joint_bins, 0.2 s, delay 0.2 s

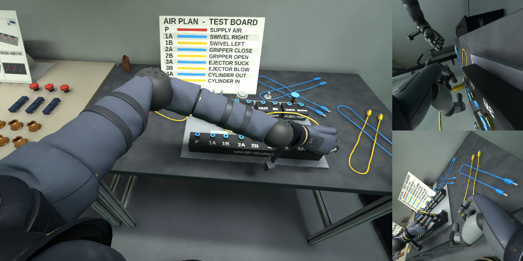R joints 38 55 -28 59 129 -74 19, 581 -363 103, -14 98 -13, 91 8 -40, 13, tips 17 27 107, 18 67 107, 6 43 75, -10 40 66, -21 39 59. L joints 82 12 -105 87 8 -27 12, 624 -138 65, 87 -13 -48, 15 99 0, 15, tips 16 -26 107, 17 -69 108, 7 -44 68, -10 -42 59, -22 -40 53. Torso joints 679. Base. Head 26 49. Camera 121 34 526, 59 29 -75, 44 -90 0

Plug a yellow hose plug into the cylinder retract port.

128 128 128 129 128 128 128 34 128 128 128 128 128 128 128 128 128 128 128 128 128 128 128 131 131 129 139 130 120 128 34 128 128 128 128 128 128 128 128 128 128 128 129 128 129 129 128 128 128 128 128 128
